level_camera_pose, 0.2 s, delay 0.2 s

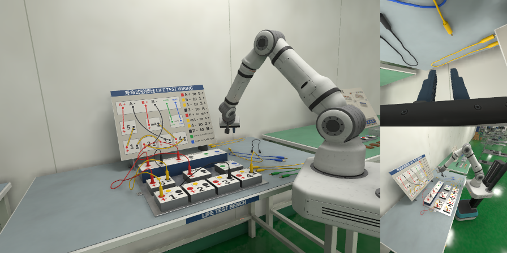R 226 289 1300, 20 67 71, -97 2 25, 23. Base. Camera 421, -1 19 98, 100 7 0
R556572575520567571403502525023 B500500500

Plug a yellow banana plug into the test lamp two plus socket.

R556585582495558581400501493023
